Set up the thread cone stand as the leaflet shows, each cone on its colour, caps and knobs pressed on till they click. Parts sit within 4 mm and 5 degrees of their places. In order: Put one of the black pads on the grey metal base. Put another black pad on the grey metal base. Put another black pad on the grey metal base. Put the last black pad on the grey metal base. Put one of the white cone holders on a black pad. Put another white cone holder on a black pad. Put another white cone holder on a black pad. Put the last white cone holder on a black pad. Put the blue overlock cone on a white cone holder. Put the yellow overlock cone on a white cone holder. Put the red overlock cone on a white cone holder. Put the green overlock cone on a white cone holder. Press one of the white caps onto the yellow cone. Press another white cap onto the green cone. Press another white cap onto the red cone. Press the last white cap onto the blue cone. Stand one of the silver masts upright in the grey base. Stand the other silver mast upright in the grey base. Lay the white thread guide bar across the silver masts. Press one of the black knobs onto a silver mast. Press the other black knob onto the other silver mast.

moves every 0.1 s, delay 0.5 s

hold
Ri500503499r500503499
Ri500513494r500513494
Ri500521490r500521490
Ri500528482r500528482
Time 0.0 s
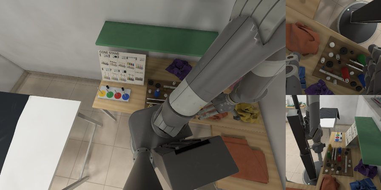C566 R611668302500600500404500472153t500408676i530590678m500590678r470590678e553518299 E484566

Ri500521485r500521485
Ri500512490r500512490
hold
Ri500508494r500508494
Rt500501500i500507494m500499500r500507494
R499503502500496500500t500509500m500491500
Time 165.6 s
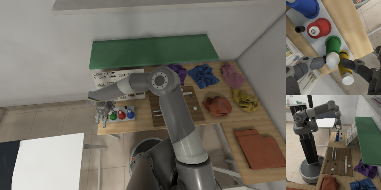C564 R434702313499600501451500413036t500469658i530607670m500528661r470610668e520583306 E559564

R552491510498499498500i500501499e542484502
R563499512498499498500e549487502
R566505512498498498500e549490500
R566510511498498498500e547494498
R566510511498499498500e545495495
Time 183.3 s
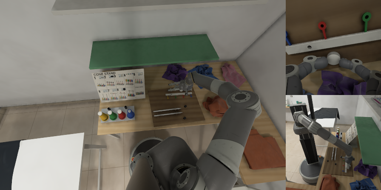C564 R594733382502598517401499516024t500475659i530625657m500522661r470622660e606605292 E559564

Ri500492505r500497502
Ri500492505
R500498500i500492505
R500494499i500492505
R495486497i500492505r500503498e502489498
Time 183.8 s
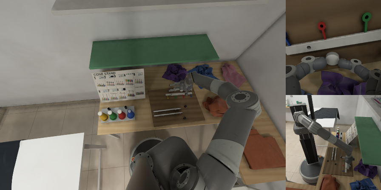C564 R594734381502599517401499516024t500474658i530615665m500520660r470609669e606605292 E559564

R486475493500502499500i500492505e500477498
R471471487499504499500i500492504e494467500
R455475479498505499500e488465503
R446481474498506500500
R443484472498506500500i500496501
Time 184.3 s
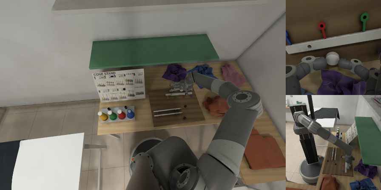C564 R594732381501599517401499516024t500474658i530606670m500520660r470605672e607604292 E559564

R443486471497506500500
R442487471497506501500e478480507
R442488470498506501500e478482506
R443488470499506500500e476483507
R443487470499507500500
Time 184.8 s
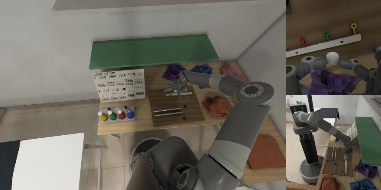C564 R572719371504599515403500525024t500474658i530597675m500520660r470606672e603588292 E559564

R443488470499507500500
R443489471499507500500
R443489471500507500500e468491509
R442489470500507500500e467495509
R442488470500507500500
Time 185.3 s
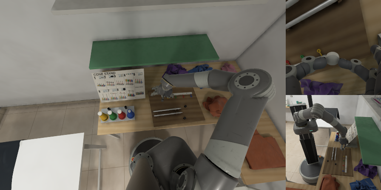C564 R540711354505599512407501536023t500474658i530594676m500520660r470606672e589575296 E559564

R443488470501507500500
R443488469501507500500
R445489470501507500500e460499505
R447489470501507500500e461501503
R456490474501506500500e466501501
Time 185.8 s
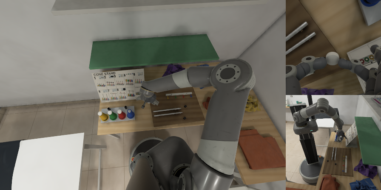C564 R508705338508599512413501549023t500474658i530594676m500520660r470606672e571568301 E559564

R469493482501504500500e475500500
R483496490501502501500e486501500
R494499496500501501500e496501500
Re500500500
hold
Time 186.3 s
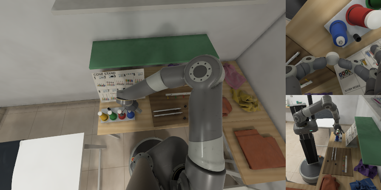C564 R478699321510599513420500560023t500474658i530594676m500520660r470606672e548566303 E559564

hold
hold
hold
R501500501
hold
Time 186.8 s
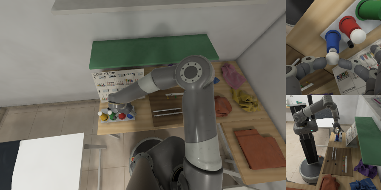C564 R472697317510599514422499563023t500474658i530594676m500520660r470606672e540566303 E559564

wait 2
R500505500501500499500
R500511501
R500512501
R500508500
R500504500
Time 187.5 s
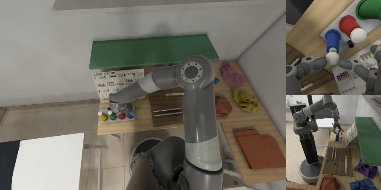C564 R472698317510599514422499563023t500474658i530594676m500520660r470606672e541566303 E559564

hold
hold
hold
Rt500503499m500495498r500501499
Rt500500499m500499500r500501500
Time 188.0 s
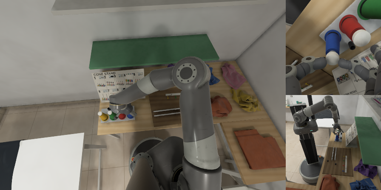C564 R472702318511598514422499563023t500474658i530594676m500520660r470606672e539569304 E559564

Rt500498500m500502500
Rt500497500m500503500r500502499
Rt500496500m500504500
Rt500498500i500512494m500505500r500508495
Rt500499500i500520489r500511492
Rt500501500i500518490m500502500r500513490
R501500499498500502500i500518488r500512490
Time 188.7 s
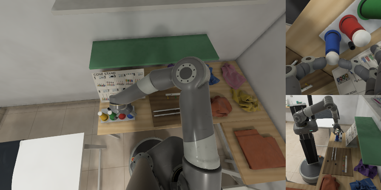C564 R472702318511598514422499563024t500473658i530594676m500520660r470605672e539569305 E559564

R501500500494500505500i500513490r500509493
R501499501491500507500r500506495e527512506
R501499501490500507500i500506495
R501500500493500505500i500503498
hold
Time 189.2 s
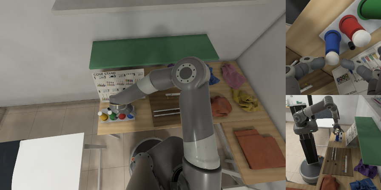C564 R472702318511598514422499563032t500471658i530610668m500526660r470615665e539569305 E559564

hold
hold
Rt500508500m500491500
Rt500501500m500498499
Rt500503499i500498502m500495498r500498501
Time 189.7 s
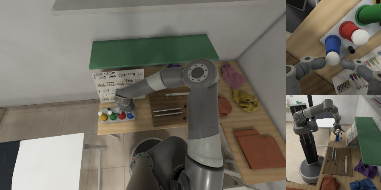C564 R472702317501600501422500563031t500471658i530625657m500526660r470624658e550574307 E559564

Rt500499500i500500499m500499500r500501499
Rt500501499i500499501m500495499r500499500
Rt500504498i500496503m500492497r500493506
Rt500505498i500493506m500490496r500493506
Ri500491507m500491496r500492506
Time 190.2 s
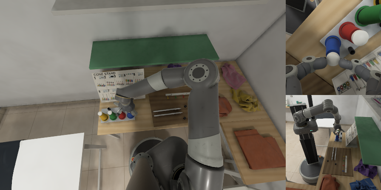C564 R472702318500600500422500563024t500474658i530625657m500522660r470624658e550574307 E559564

Rt500507497i500492506m500490496r500492506
Ri500492506r500492506
Ri500492505r500492505
Ri500493505r500492505
Ri500497502r500492505
